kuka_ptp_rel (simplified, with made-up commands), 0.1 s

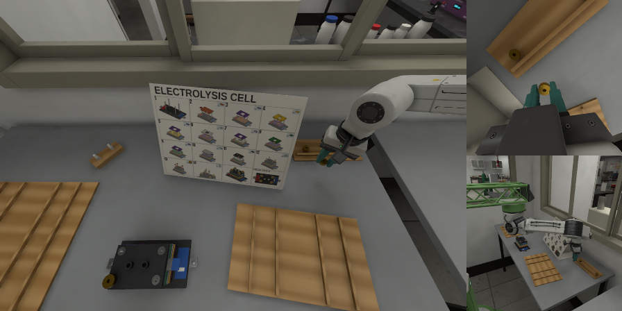R joints 56 100 -119 98 -84 60 -116, 776 -92 83, 1 0 -100, -44 -90 0, 23. Torso joints 472. Base. Camera 511 197 528, 52 2 -85, 3 -100 0

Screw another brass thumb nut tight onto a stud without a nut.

PTP_REL {A1 -0.38, A2 0.74, A3 0.22, A4 3.96, A5 -1.11, A6 -0.04, A7 -0.48}
GRIP(0.4)
